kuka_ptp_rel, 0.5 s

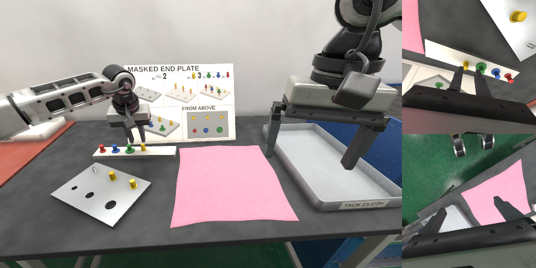R joints 118 31 -92 102 -64 97 -108, 392 -95 1030, 0 0 -100, 0 100 0, 110. L joints 89 53 -84 82 -101 88 -129, 547 343 895, 20 8 -98, -38 92 0, 26. Torso joints 318. Base. Camera 127 21 1213, 82 21 -53, 24 -97 0

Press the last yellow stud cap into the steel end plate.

R: PTP_REL {A1 -0.05, A2 0.01, A3 -0.02, A4 -0.07, A5 -0.03, A6 0.00, A7 -0.08}
L: PTP_REL {A1 -0.55, A2 -2.35, A3 -0.14, A4 -3.84, A5 -0.41, A6 -0.93, A7 -1.37}
